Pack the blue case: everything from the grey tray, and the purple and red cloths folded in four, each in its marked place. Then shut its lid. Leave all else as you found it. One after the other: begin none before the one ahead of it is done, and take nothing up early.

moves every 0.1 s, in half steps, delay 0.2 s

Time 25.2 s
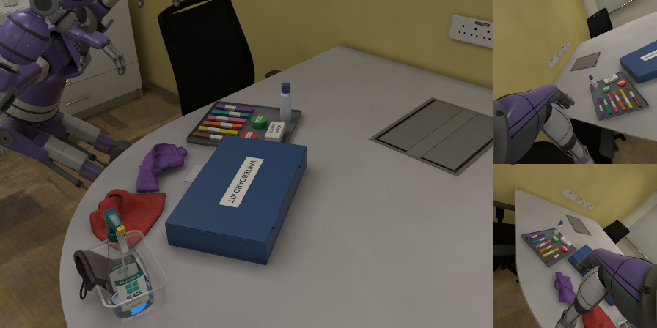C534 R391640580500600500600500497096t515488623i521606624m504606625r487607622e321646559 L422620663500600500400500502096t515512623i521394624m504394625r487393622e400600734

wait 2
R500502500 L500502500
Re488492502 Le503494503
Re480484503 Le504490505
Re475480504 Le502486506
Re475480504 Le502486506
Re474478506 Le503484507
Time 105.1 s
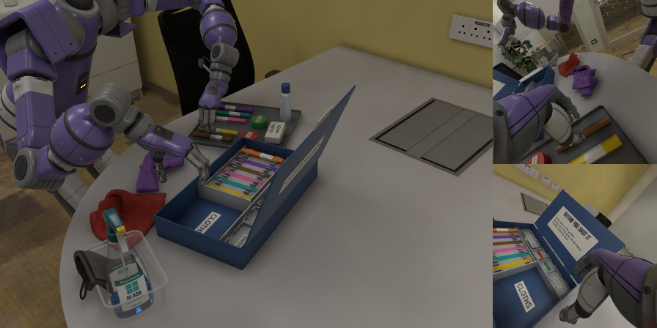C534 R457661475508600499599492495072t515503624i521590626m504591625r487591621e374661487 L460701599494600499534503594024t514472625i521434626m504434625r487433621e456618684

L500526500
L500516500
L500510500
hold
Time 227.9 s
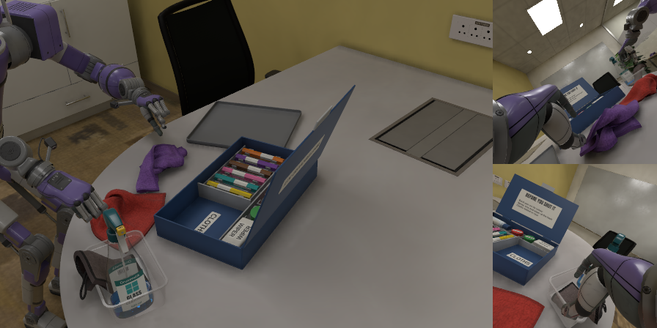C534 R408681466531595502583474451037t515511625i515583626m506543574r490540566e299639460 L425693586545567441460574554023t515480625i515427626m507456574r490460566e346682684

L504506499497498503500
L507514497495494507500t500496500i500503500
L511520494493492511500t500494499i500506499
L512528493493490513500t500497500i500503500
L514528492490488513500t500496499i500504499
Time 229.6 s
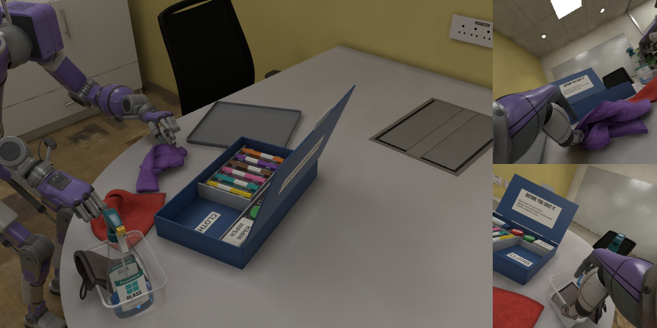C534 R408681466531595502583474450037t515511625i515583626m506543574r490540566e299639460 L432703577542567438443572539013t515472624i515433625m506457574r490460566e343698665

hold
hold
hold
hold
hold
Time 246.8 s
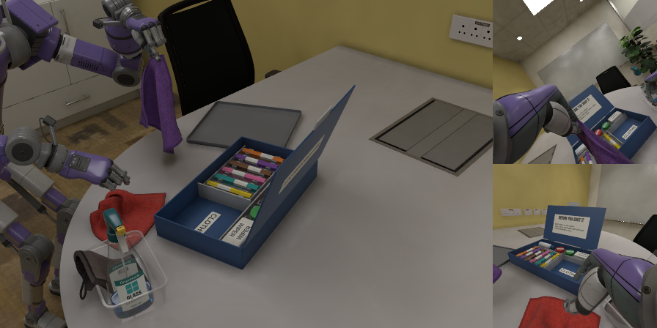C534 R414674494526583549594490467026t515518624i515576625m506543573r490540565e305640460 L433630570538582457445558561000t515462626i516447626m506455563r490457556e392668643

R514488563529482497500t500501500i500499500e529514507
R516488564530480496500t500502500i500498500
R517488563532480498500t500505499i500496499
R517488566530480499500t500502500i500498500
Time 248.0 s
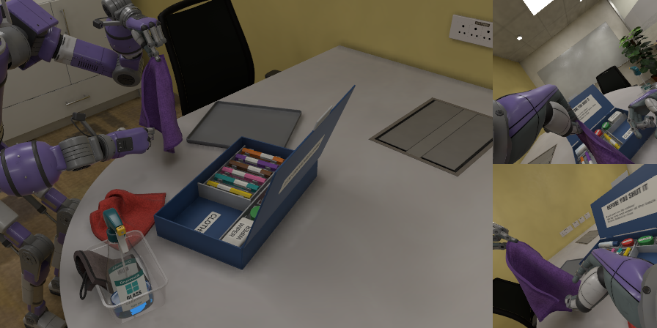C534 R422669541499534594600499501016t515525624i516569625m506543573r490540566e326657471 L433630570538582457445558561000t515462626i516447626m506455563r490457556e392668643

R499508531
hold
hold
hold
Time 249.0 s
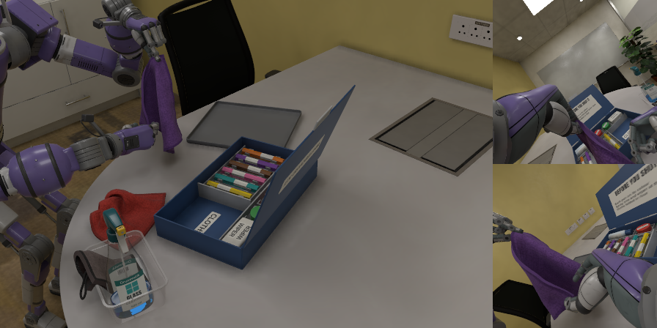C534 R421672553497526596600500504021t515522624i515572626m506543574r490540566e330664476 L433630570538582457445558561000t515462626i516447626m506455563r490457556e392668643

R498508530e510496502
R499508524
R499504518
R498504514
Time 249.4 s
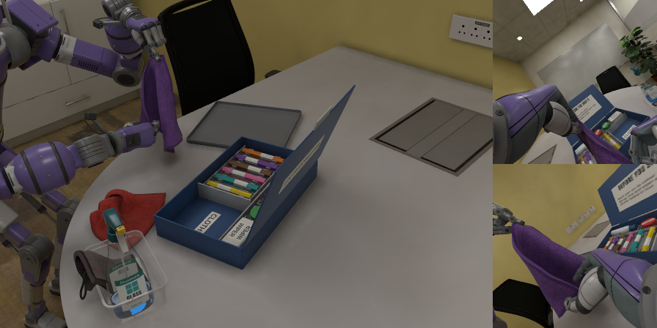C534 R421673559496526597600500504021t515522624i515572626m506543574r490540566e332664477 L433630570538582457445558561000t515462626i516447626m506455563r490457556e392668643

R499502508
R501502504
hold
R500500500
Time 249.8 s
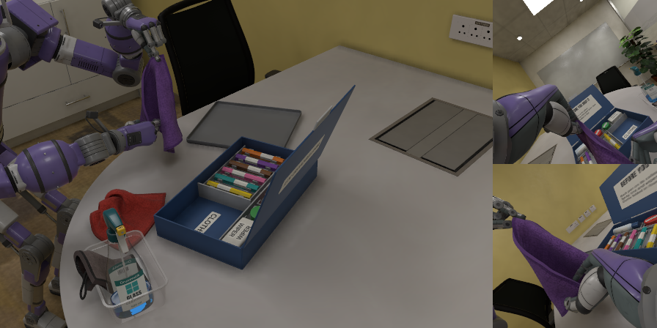C534 R420674562496526597600500504021t515522624i515572626m506543574r490540566e333664478 L433630570538582457445558561000t515462626i516447626m506455563r490457556e393668643

Rt500502501i500497500
Rt500504501i500494500
Rt500505500
Rt500506500i500494500
Rt500506500i500494500
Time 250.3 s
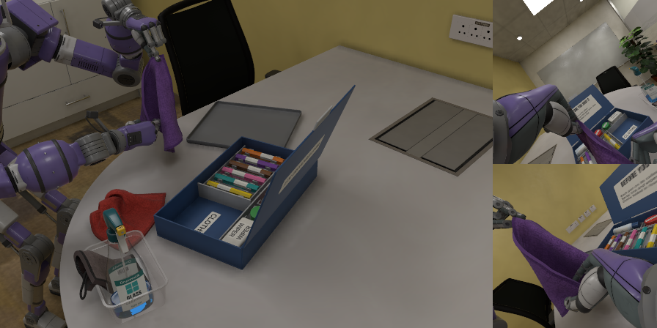C534 R421674563496526597600500504018t515523625i515569626m506543574r490540566e333664478 L433630570538582457445558561000t515462626i516447626m506455563r490457556e393668643

Ri500494500
Rt499505500i500494500
Rt500506500i501494500
Rt500506500i501494500
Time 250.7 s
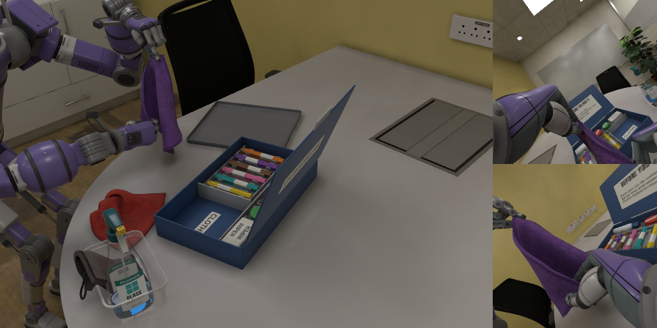C534 R421674563496526597600500504008t515530625i516562626m506543574r490540566e333664478 L433630570538582457445558561000t515462626i516447626m506455563r490457556e393668643

Rt500506500i501494500
Rt500506499i501494499
Rt500506500i501493499
Rt500507499i501493498
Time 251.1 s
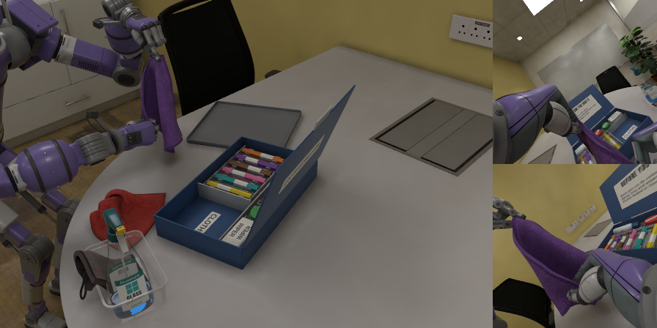C534 R421674563496526597600500504000t515536625i516555626m506543574r490540566e333664478 L433630570538582457445558561000t515462626i516447626m506455563r490457556e393668643

Rt500504499i500496499
Rt501512496i502487496m500500499r500500499
Rt501520492i503479492m500500497r500500497
Rt502525490i504474489
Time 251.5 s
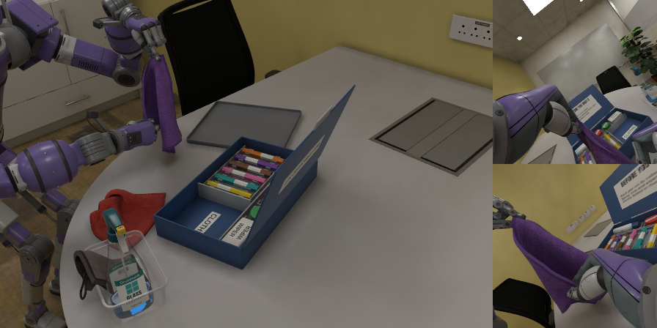C534 R421674563496526597600500504000t515538626i516555627m506543574r490540566e333664478 L433630570538582457445558561000t515462626i516447626m506455563r490457556e393668643

Rt501526489m500500497r500500497
Rm500500497r500500497
Rm500500497
Ri503475489m500500497r500500497
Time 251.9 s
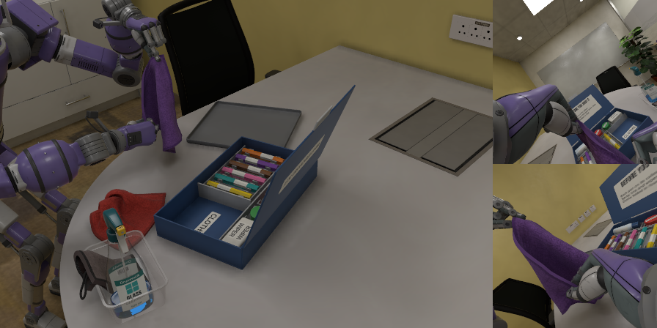C534 R421674563496526597600500504000t516537626i518553626m506543571r490540563e333664478 L433630570538582457445558561000t515462626i516447626m506455563r490457556e393668643

Rm500500497r500501497
Rm500500497
Rm500500497r500501497
Rm500500497r500501498
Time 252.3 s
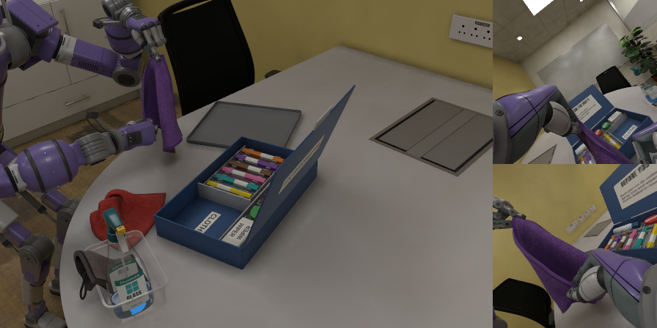C534 R421674563496526597600500504000t516537625i517553626m506543567r490541559e333664478 L433630570538582457445558561000t515462626i516447626m506455563r490457556e393668643

Rm500501498r500501498
Rm500501498r500501499
Rm500501499r500501499
Rm500501499
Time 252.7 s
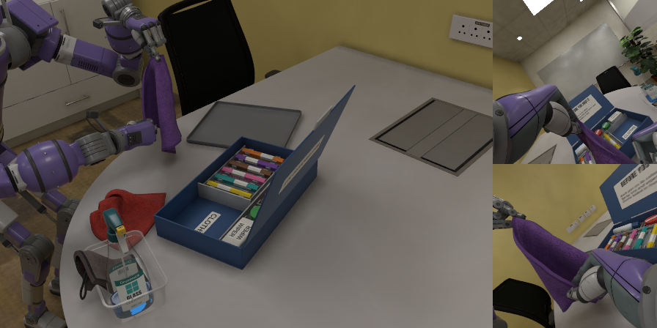C534 R421674563496526597600500504000t516537625i517553626m506544564r490542557e333664478 L433630570538582457445558561000t515462626i516447626m506455563r490457556e393668643

hold
hold
hold
hold
hold
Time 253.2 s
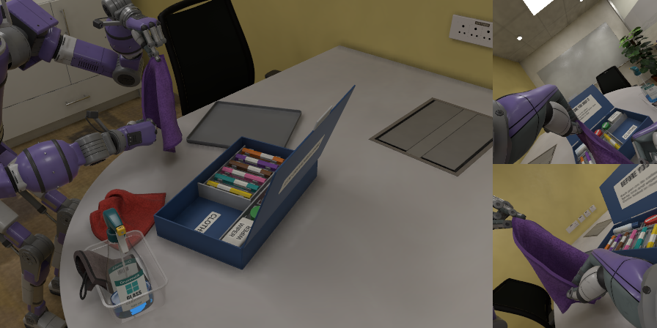C534 R421674563496526597600500504000t516537625i517553626m506545563r490543556e333664478 L433630570538582457445558561000t515462626i516447626m506455563r490457556e393668643

hold
hold
hold
hold
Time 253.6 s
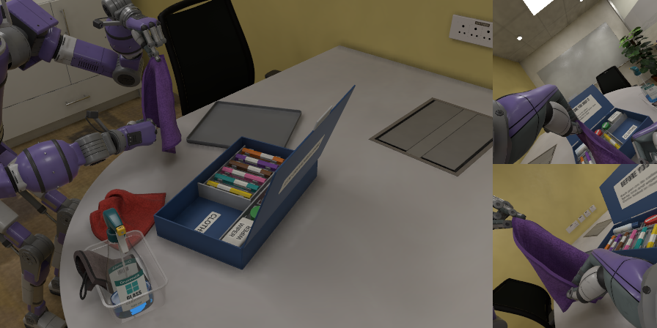C534 R421674563496526597600500504000t516537625i517553626m506545563r490543556e333664478 L433630570538582457445558561000t515462626i516447626m506455563r490457556e393668643

R500500500499500498500
R497496497496502498500 L501498502503498500500
R497492493492504496500 L502496506
R496488488485506494500 L503494510500496500500
R493484485479508493500 L504494515500494500500
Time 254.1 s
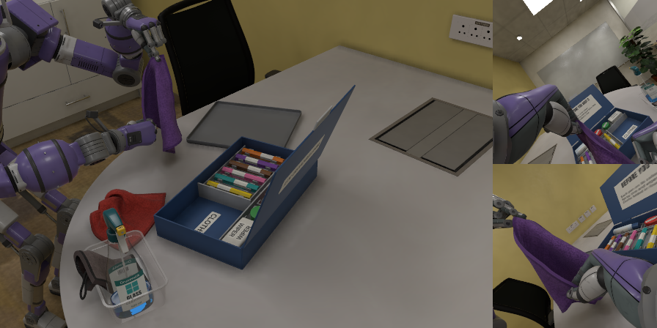C534 R420674562497527596600500503000t516537625i517553626m506545563r490543556e333664478 L433630570538582458445557561000t515462626i516447626m506455563r490457556e393668643

R492478481474510493500 L504494517500492500500
R490474478473512491500 L503492520500492500500
R490472478471512490500e491428479 L505494522500492500500
R491472479470512491500 L505496522500492500500
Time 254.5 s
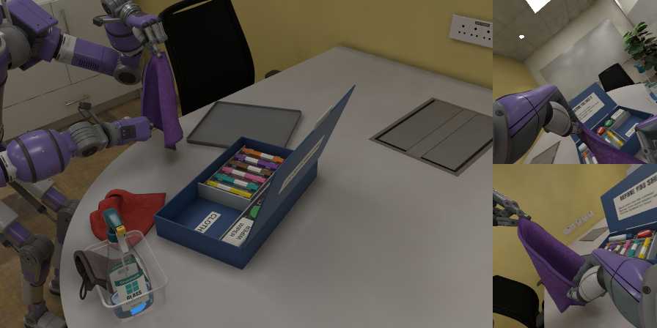C534 R419671559504540592600495498000t516537625i517553626m506545563r490543556e333651472 L434628573540582459443557559000t515462626i516447626m506455563r490457556e393666645

R494474479470512491500 L503500520500492500500
R494472479470514488500 L503502520500492500500
R495472481471512490500 L502504519500492500500
R496472483471512490500 L502504519500492500500
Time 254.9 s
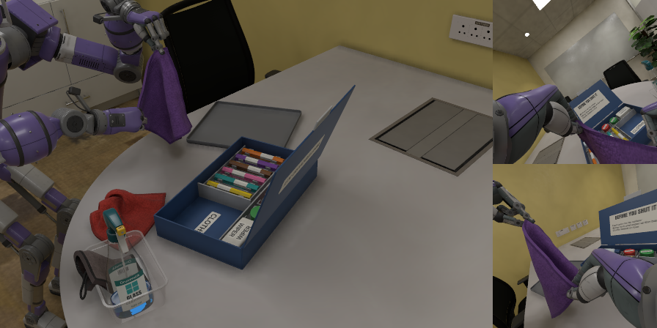C534 R418666554515557580599487491000t516537625i517553626m506545563r490543556e330641468 L435628577542582462439557555000t515462626i516447626m506455563r490457556e393666647

R495472484470512491500 L502508519500492500500
R495474484470512491500 L501510517500492500500
R496472485471512490500 L500512516500492500500
R496474488471512490500 L501514514500492500500
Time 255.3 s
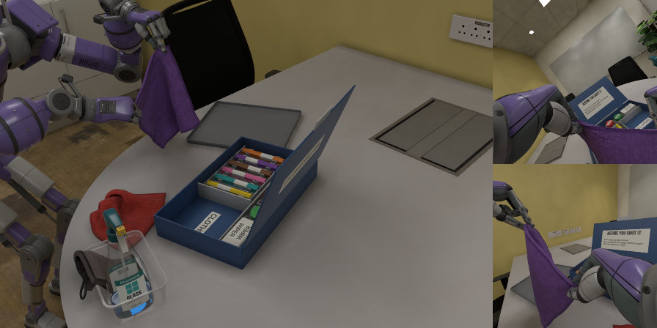C534 R417661550527571565596477486000t516537625i517553626m506545563r490543556e329639467 L436629581545582464436557552000t515462626i516447626m506455563r490457556e391667649

R497474490471512490500 L500516516500492500500
R498476491471512490500 L498518514500492500500
R500476490468512489500e519474508 L497520512500492500500
R498476491470512491500e522472511 L498524510501494502500
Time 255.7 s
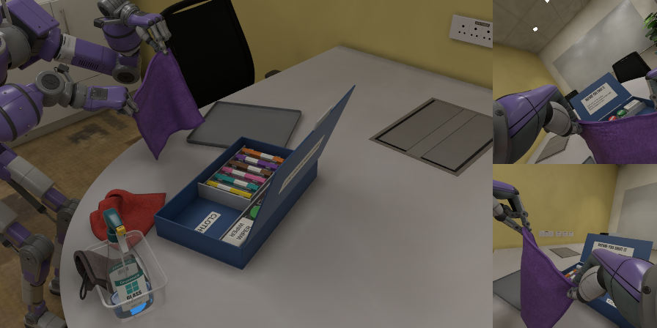C534 R417656546537581546593466484000t516537625i517553626m506545563r490543556e330635468 L436632585547582466434557548000t515462626i516447626m506455563r490457556e389669652

R499476493471512490500e521470514 L498524510501492502500
R501476494471512490500 L498524510500492500500
R502478496470514491500 L496526508500492500500
R500482497470512491500 L495530507500492500500
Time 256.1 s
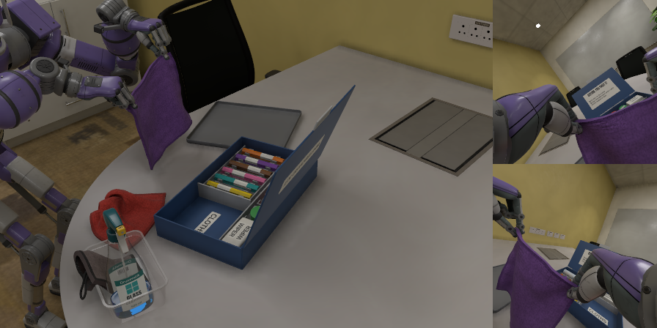C534 R417651543547585524588456484000t516538625i517554626m506545563r490543556e334630470 L435636587548582469431557544000t515462626i516447626m506455563r490457556e386672654

R502480499473510491500 L495526504500494500500
R502484499478510492500 L495522504500494500500
R503488500482508494500 L497516503
R503492500486506496500 L498512501500496500500
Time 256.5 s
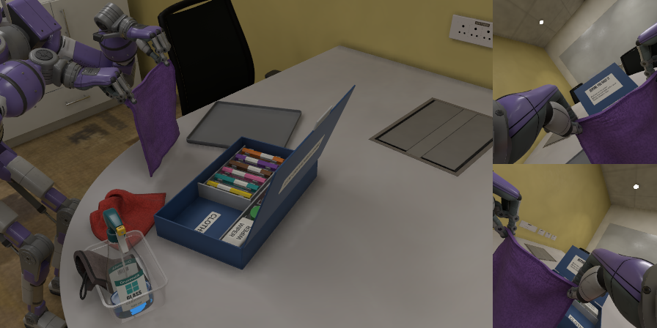C534 R418647542554584502584447487000t516538625i517554626m506545563r490543556e340625474 L434642589550582472429557540000t515462626i516447626m506455563r490457556e382676656

hold
hold
L500500500
hold
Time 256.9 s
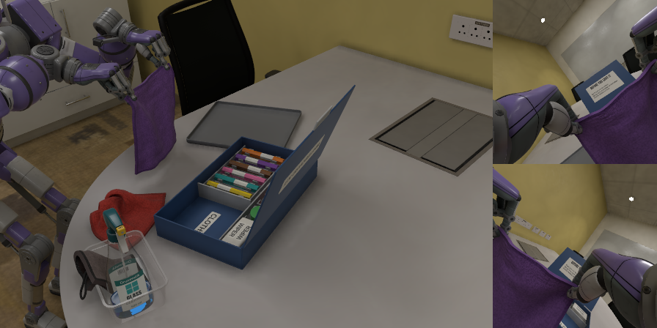C534 R418645541557582492581443489000t516538625i517554626m506545563r490543556e343623477 L434644589551582473427557538000t515462626i516447626m506455563r490457556e380678656

hold
hold
hold
hold
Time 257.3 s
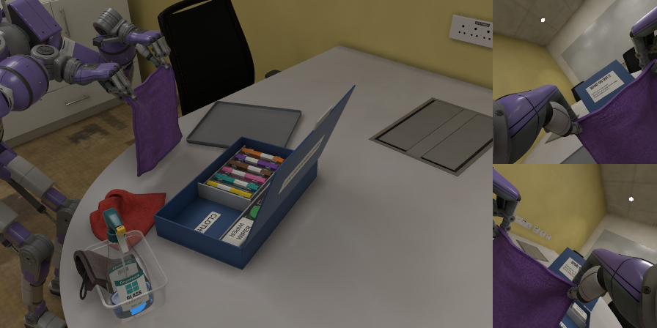C534 R418645541557582492581443489000t516538625i517554626m506545563r490543556e343623477 L434644589551582473427557538000t515462626i516447626m506455563r490457556e380678656

hold
hold
hold
hold
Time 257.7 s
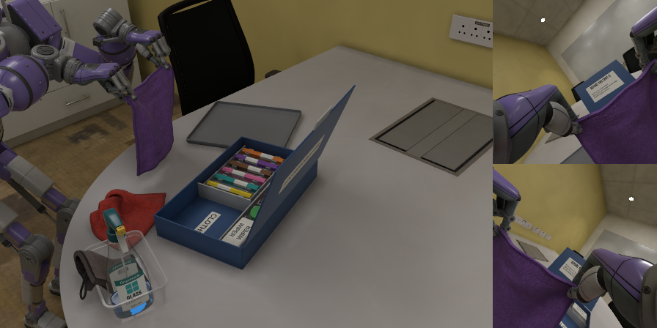C534 R418645541557582492581443489000t516538625i517554626m506545563r490543556e343623477 L434644589551582473427557538000t515462626i516447626m506455563r490457556e380678656

hold
hold
hold
hold
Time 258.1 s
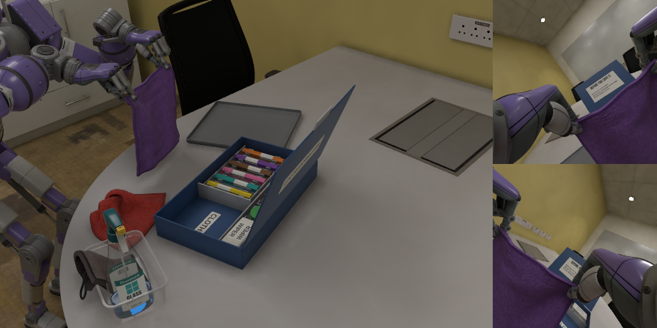C534 R418645541557582492581443488000t516538625i517554626m506545563r490543556e343623477 L434644589551582473427557538000t515462626i516447626m506455563r490457556e380678656

hold
hold
hold
hold
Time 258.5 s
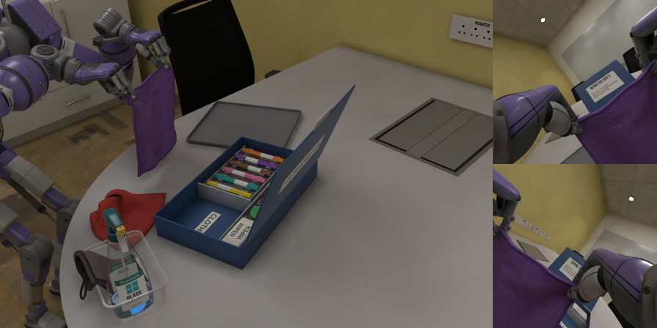C534 R418645541557582492581443488000t516538625i517554626m506545563r490543556e343623477 L434644589551582473427557538000t515462626i516447626m506455563r490457556e380678656

hold
hold
hold
hold
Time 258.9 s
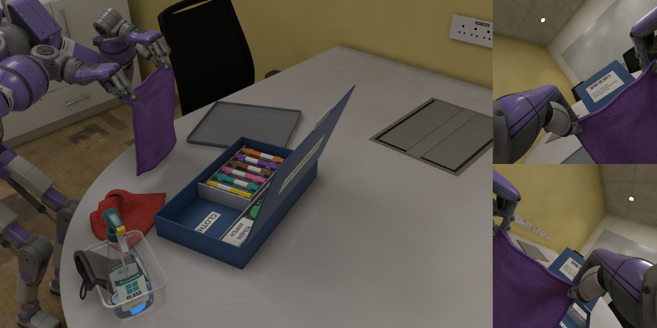C534 R418645541557582492581443488000t516538625i517554626m506545563r490543556e343623477 L434644589551582473427557538000t515462626i516447626m506455563r490457556e380678656

B491500500
B475500500
B459500499
B453500499
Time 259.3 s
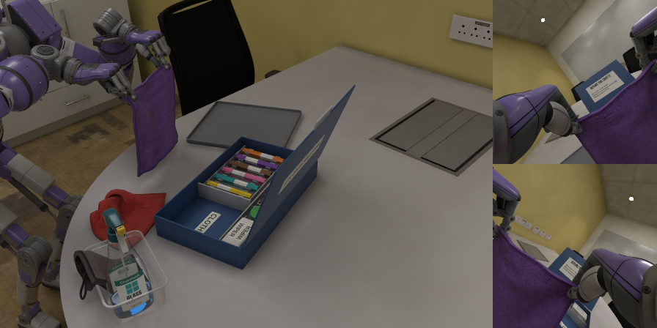C534 R418645541557582492581443488000t516538625i517554626m506545563r490543556e342623477 L434645589550582473427557538000t515462626i516447626m506455563r490457556e380678657

B457500500
B470500500
L506504498 B486500500
hold
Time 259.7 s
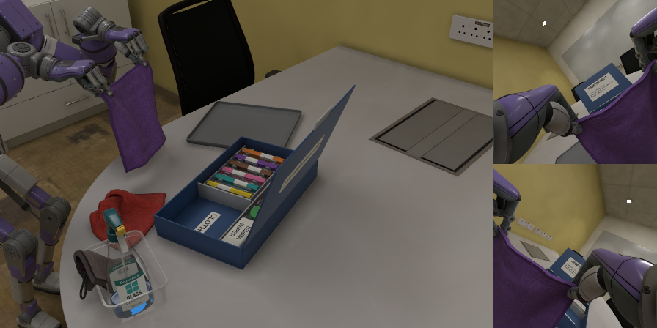C534 R400644547557582492581442488000t516538625i517554626m506545563r490543556e326623483 L416644595551582473428558538000t515462626i516447626m506455563r490457556e363678662

hold
hold
hold
hold
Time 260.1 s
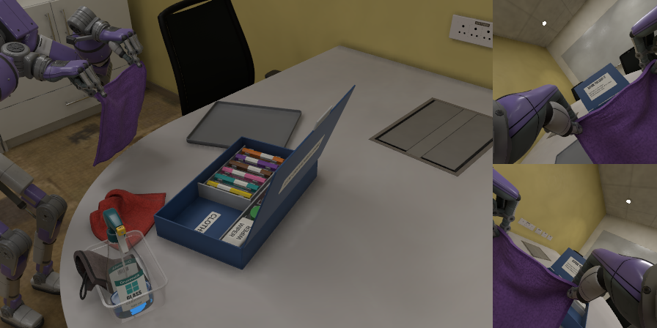C534 R397645548557582492581443488000t516538625i517554626m506545563r490543556e322623484 L413645596550582473427557538000t515462626i516447626m506455563r490457556e360678663

hold
hold
hold
hold
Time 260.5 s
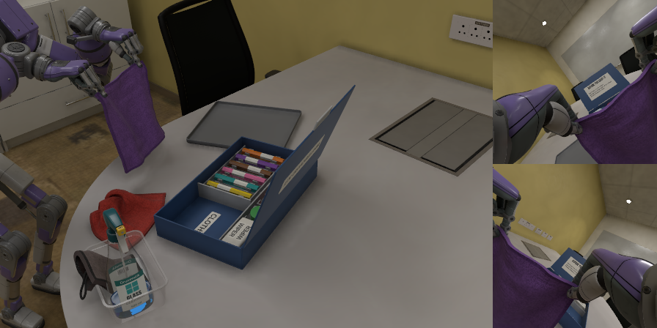C534 R397645548557582492581443488000t516538625i517554626m506545563r490543556e322623484 L413644596550582473428557538000t515462626i516447626m506455563r490457556e360678663

hold
hold
hold
hold
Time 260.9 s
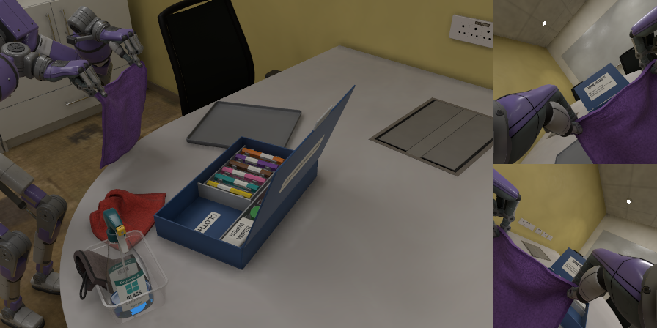C534 R397645548557582492581443488000t516538625i517554626m506545563r490543556e322623484 L413644596550582473428557538000t515462626i516447626m506455563r490457556e360678663

hold
hold
hold
hold
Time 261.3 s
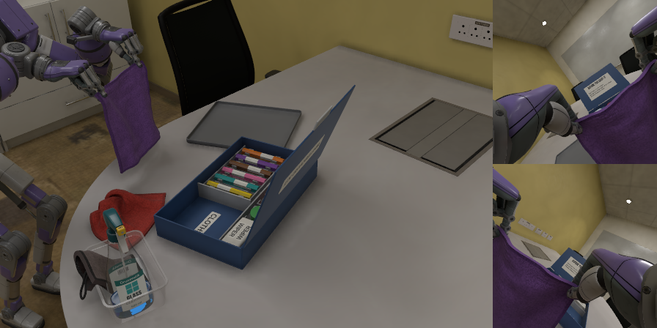C534 R397645548557582492581443488000t516538625i517554626m506545563r490543556e322623484 L413644596550582473428557538000t515462626i516447626m506455563r490457556e360678663

hold
hold
hold
hold
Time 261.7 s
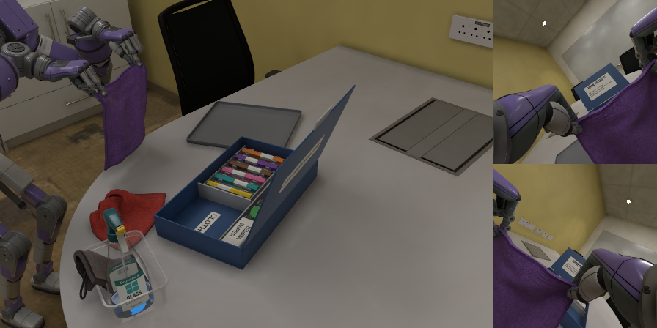C534 R397645548557582492581443488000t516538625i517554626m506545563r490543556e322623484 L413644596550582473428557538000t515462626i516447626m506455563r490457556e360678663

hold
hold
hold
hold
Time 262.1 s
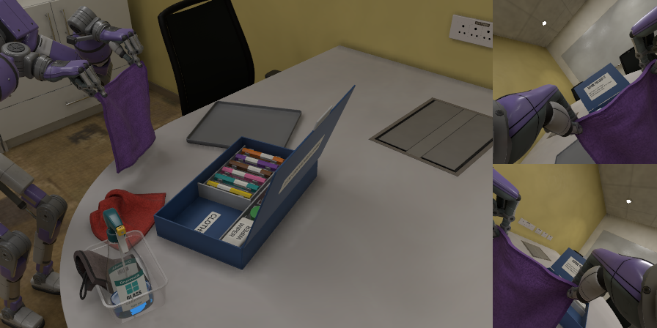C534 R397645548557582492581443488000t516538625i517554626m506545563r490543556e322623484 L413644596550582473428557538000t515462626i516447626m506455563r490457556e360678663

hold
hold
hold
hold
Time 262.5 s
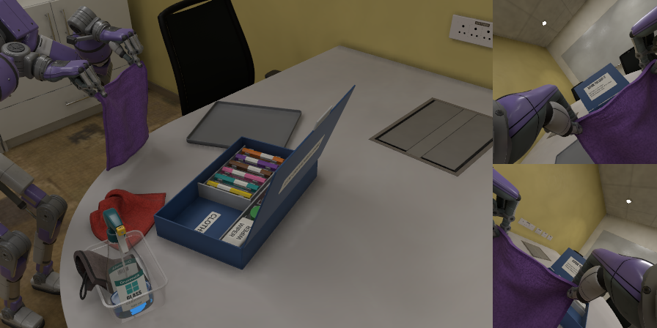C534 R397645548557582492581443488000t516538625i517554626m506545563r490543556e322623484 L413644596550582473428557538000t515462626i516447626m506455563r490457556e360678663

hold
hold
hold
hold
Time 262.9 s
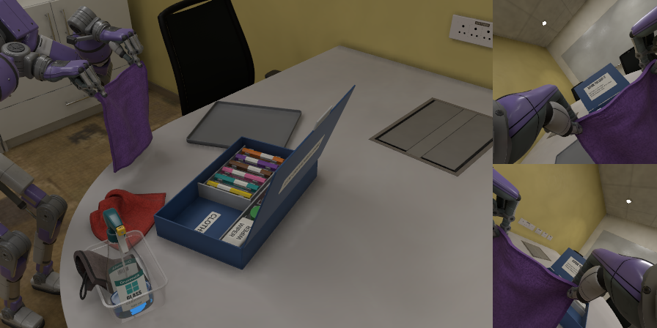C534 R397645548557582492581443488000t516538625i517554626m506545563r490543556e322623484 L413644596550582473428557538000t515462626i516447626m506455563r490457556e360678663

hold
hold
hold
hold
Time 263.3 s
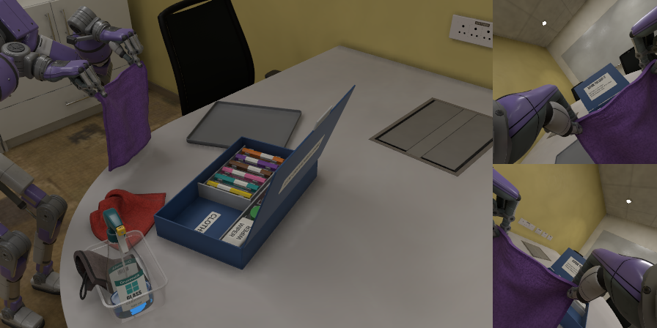C534 R397645548557582492581443488000t516538625i517554626m506545563r490543556e322623484 L413644596550582473428557538000t515462626i516447626m506455563r490457556e360678663

hold
hold
hold
hold
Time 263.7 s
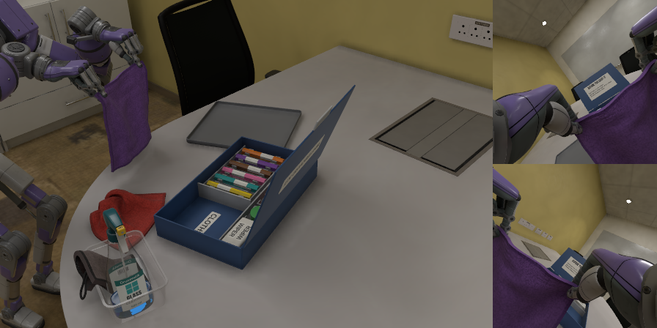C534 R397645548557582492581443488000t516538625i517554626m506545563r490543556e322623484 L413644596550582473428557538000t515462626i516447626m506455563r490457556e360678663

hold
hold
hold
hold
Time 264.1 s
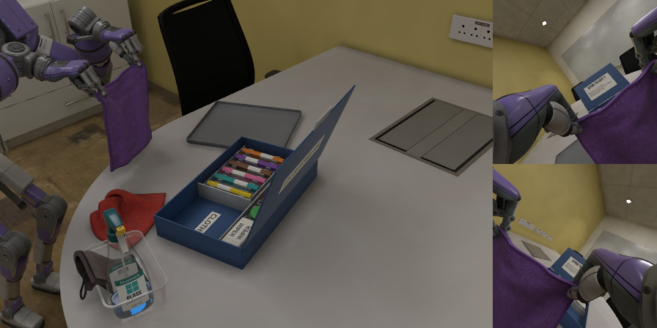C534 R397645548557582492581443488000t516538625i517554626m506545563r490543556e322623484 L413644596550582473428557538000t515462626i516447626m506455563r490457556e360678663

hold
hold
hold
hold
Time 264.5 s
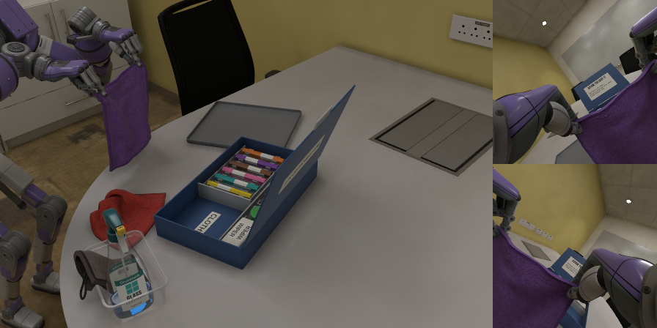C534 R397645548557582492581443488000t516538625i517554626m506545563r490543556e322623484 L413644596550582473428557538000t515462626i516447626m506455563r490457556e360678663

hold
hold
hold
hold
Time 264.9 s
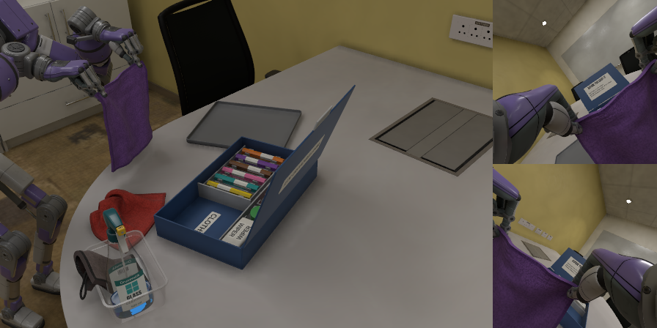C534 R397645548557582492581443488000t516538625i517554626m506545563r490543556e322623484 L413644596550582473428557538000t515462626i516447626m506455563r490457556e360678663

hold
hold
R496510498 L496504501
R492522493 L494512502
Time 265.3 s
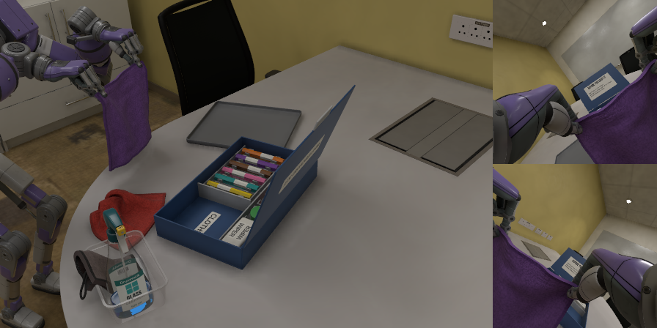C534 R397645548557582492581443488000t516538625i517554626m506545563r490543556e322623484 L413644596550582473428557538000t515462626i516447626m506455563r490457556e360678663

R493530495t502525490 L494522502
R499530498 L498528501
R506532498 L506532498
R512532496 L512532496
